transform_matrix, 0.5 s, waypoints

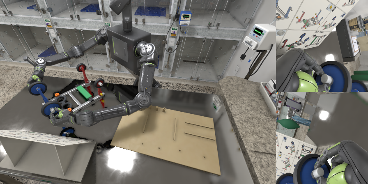R 645 -187 126, 3 100 -1, 87 -3 -50, 0, tips 9 35 123, 25 56 125, 7 45 63, -10 43 56, -22 42 51. L 645 87 124, 0 -100 0, -86 0 51, 3, tips 15 -35 124, 16 -60 125, 7 -45 64, -10 -43 57, -22 -41 52. Base. Camera 663 741 725, -51 -51 -69, -71 70 1
right matrix: 0.498 0.866 0.030 0.645 -0.008 -0.030 1.000 -0.187 0.867 -0.498 -0.008 0.126; gripper: 0.000; thumb: 0.009 0.035 0.123; index: 0.025 0.056 0.125; middle: 0.007 0.045 0.063; ring: -0.010 0.043 0.056; little: -0.022 0.042 0.051
left matrix: 0.506 -0.863 -0.003 0.645 0.000 0.003 -1.000 0.087 0.863 0.506 0.002 0.124; gripper: 0.003; thumb: 0.015 -0.035 0.124; index: 0.016 -0.060 0.125; middle: 0.007 -0.045 0.064; ring: -0.010 -0.043 0.057; little: -0.022 -0.041 0.052
base: 0.000 0.000 0.000

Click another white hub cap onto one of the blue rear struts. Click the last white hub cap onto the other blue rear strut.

right matrix: 0.498 0.867 0.026 0.644 -0.006 -0.026 1.000 -0.179 0.867 -0.498 -0.008 0.126; thumb: 0.024 0.055 0.115; index: 0.019 0.038 0.116; middle: 0.007 0.045 0.062; ring: -0.010 0.042 0.056; little: -0.021 0.041 0.051
left matrix: 0.505 -0.863 -0.007 0.646 0.001 0.008 -1.000 0.078 0.863 0.505 0.005 0.126; gripper: 0.000; thumb: 0.019 -0.057 0.116; index: 0.020 -0.038 0.116; middle: 0.007 -0.045 0.063; ring: -0.010 -0.043 0.056; little: -0.022 -0.042 0.051
